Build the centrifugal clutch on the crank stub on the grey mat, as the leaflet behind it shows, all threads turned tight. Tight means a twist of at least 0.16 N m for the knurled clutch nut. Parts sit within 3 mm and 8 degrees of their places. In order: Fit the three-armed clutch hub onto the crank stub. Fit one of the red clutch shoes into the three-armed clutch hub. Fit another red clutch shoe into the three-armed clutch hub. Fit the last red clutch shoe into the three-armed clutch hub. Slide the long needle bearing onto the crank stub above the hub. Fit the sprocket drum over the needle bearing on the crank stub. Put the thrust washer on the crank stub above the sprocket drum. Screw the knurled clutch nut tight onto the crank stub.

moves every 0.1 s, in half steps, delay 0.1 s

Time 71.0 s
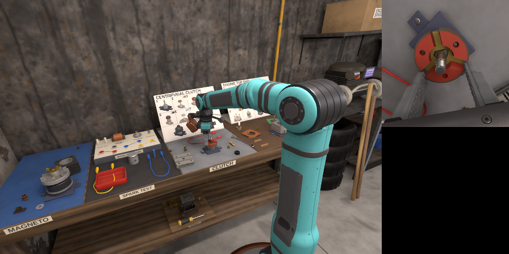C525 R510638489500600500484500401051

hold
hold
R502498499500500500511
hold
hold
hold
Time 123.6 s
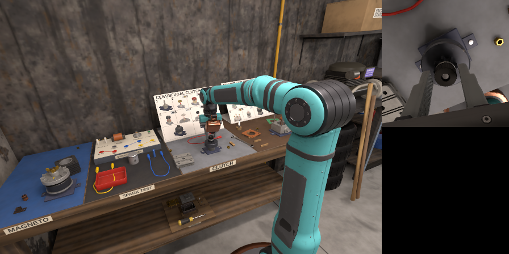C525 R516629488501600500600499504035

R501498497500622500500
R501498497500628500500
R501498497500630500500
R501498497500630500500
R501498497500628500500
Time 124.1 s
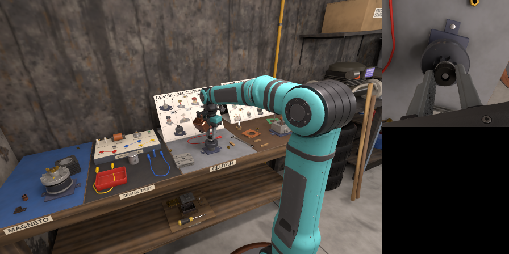C525 R516629488500600500559500419027

R501498497500628500500
R501498497500630500500
R501498497500630500500
R501498497500630500500
R501498497500628500500
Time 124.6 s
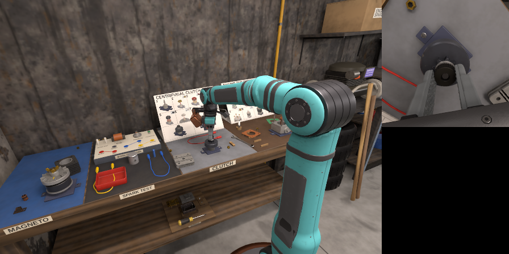C525 R516629488500600500460500408027

R501498497500628500500
R501498497500630500500
R501498497500630500500
R501498497500630500500
R501498497500628500500
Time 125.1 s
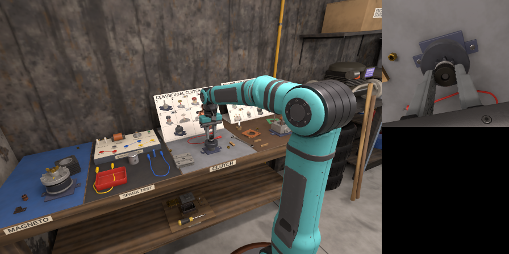C525 R516629488500600500401500488027

R501498497500628500500
R501498497500630500500
R501498497500630500500
R501498497500630500500
R501498497500628500500
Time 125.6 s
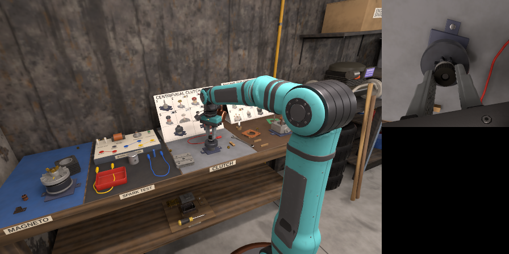C525 R516630488500600500440500580027

R501498497500628500500
R501498497500630500500
R501498497500630500500
R501498497500630500500
R501498497500628500500
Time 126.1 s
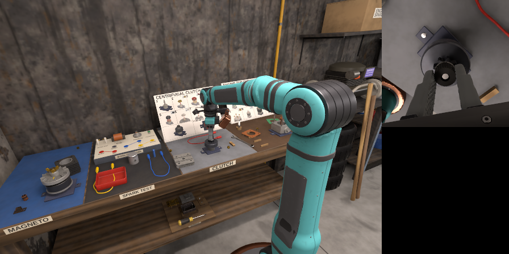C525 R516630488500600500539500592027

R501498497500596500500
R501498497500550500500
hold
R501498497500502500500
hold
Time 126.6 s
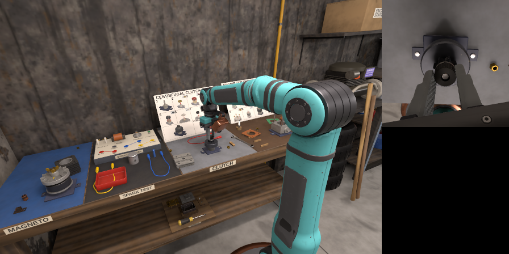C525 R516630488500600500580500559027

R501498497500500500510
R501498497500492500508
R502498499500480500500
R500498500500448500500
R500498500500410500500
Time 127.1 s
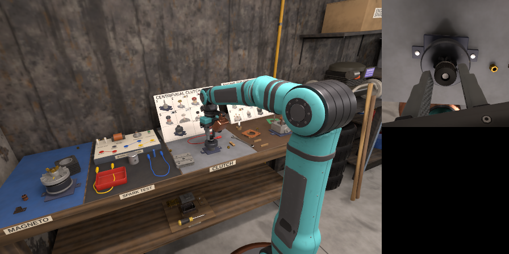C525 R516630488500600500575500566035

R499496498500382500500
R501496497500372500500
R501498497500372500500
R501498497500372500500
R501498497500372500500
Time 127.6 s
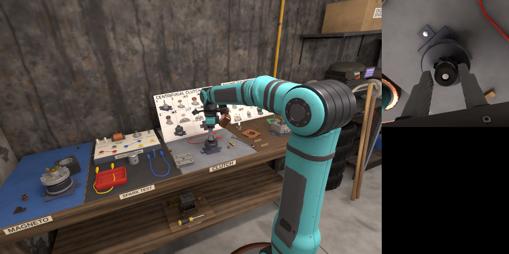C525 R516630488500600500491500600035

R501498497500370500500
R501498497500370500500
R502498499500370500500
R502498499501370502500
R502498499501372502500
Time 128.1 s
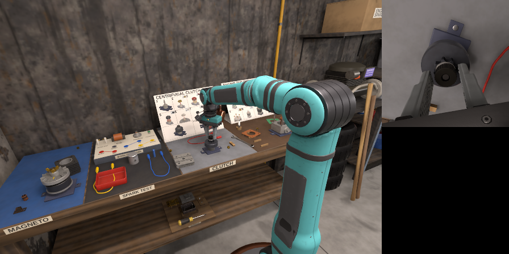C525 R516630488501600500409501542035

R501496497500372500500
R499496498500372500500
R499498498500370500500
R501498497500370500500
R501498497500370500500
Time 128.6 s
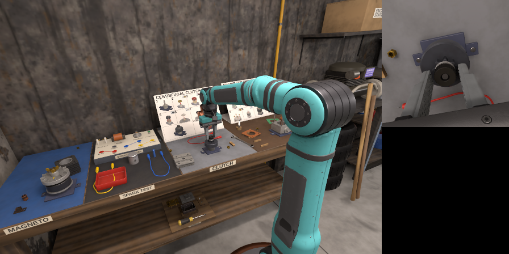C525 R516630488500600500418500443035

R502498499500372500500
R502498499498372501500
R502498499498370501500
R501498497498370501500
R501498497501370502500
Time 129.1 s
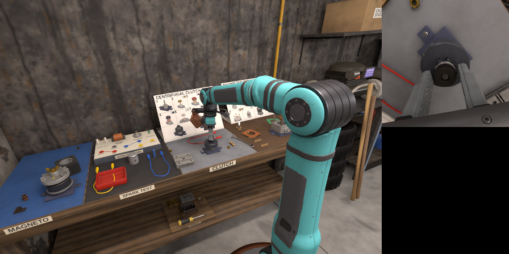C525 R516630488501600500508500400035

R501498497501372502500
R500496500500372500500
R500498500500372500500
R500498500500370500500
R501498497500370500500
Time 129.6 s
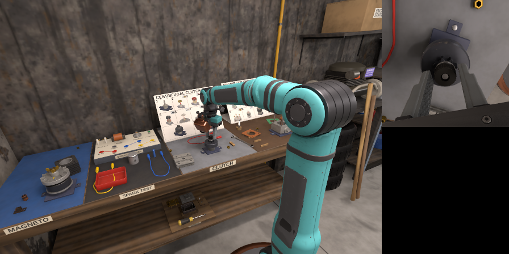C525 R516630488500600500590500457035

R501496497500392500500
R501498497500436500500
hold
hold
hold
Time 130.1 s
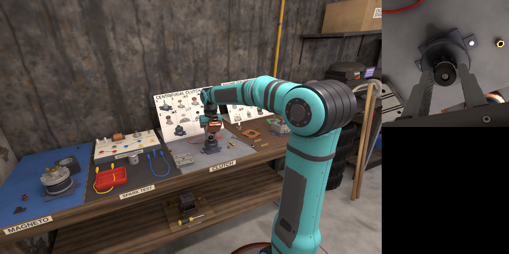C525 R516630488500600500599500515035

R500496500500512500488
R500496500500528500500
R502498499500564500500
R501498497500600500500
R501498497500622500495
